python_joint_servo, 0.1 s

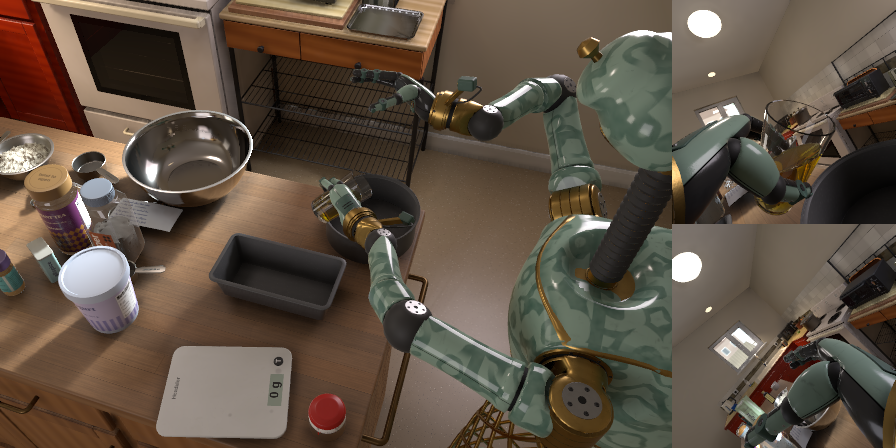R joints 146 67 65 133 33 68 -2, 456 -208 411, 85 52 9, 52 -85 -3, 81, tips 13 -10 103, 18 89 104, 3 90 105. L joints 93 -11 69 63 3 27 -55, 504 -214 140, 35 -60 -72, -71 34 -62, 47, tips 13 -9 105, 17 -69 105, 4 -70 105. Torso joints 727. Camera 265 560 947, 20 -65 -74, -95 -30 0
right.servo_j([2.553, 1.172, 1.138, 2.317, 0.571, 1.193, -0.034])
right.gripper.move(0.081)
right.move_thumb(0.013, -0.010, 0.103)
right.move_index(0.018, 0.089, 0.104)
right.move_middle(0.003, 0.090, 0.105)
left.servo_j([1.618, -0.191, 1.201, 1.102, 0.052, 0.480, -0.956])
left.gripper.move(0.047)
left.move_thumb(0.013, -0.009, 0.105)
left.move_index(0.017, -0.069, 0.105)
left.move_middle(0.004, -0.070, 0.105)
torso.move(0.727)

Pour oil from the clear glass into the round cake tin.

right.servo_j([2.553, 1.173, 1.138, 2.318, 0.571, 1.193, -0.034])
left.servo_j([1.621, -0.190, 1.201, 1.105, 0.055, 0.481, -0.957])
left.gripper.move(0.033)
left.move_thumb(0.016, -0.046, 0.094)
left.move_index(0.017, -0.048, 0.101)
left.move_middle(0.004, -0.054, 0.102)
